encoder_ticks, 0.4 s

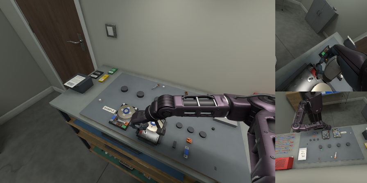R joints 83 46 -100 123 74 -43 6, 397 -21 891, 1 1 -100, 26 96 1, 1, tips 14 28 91, 16 46 92, 5 38 53, -8 36 47, -18 35 43. Torso joints 642. Base. Camera 133 -7 1369, 73 -3 -68, -5 -100 0
2993,2566,910,3443,2887,1561,2112,1,14,28,91,16,46,92,5,38,53,-8,36,47,-18,35,43,642,0,0,2048

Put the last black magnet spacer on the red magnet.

2983,2585,902,3456,2885,1567,2095,0,15,32,89,17,43,90,5,37,56,-8,35,49,-18,35,44,642,0,0,2048
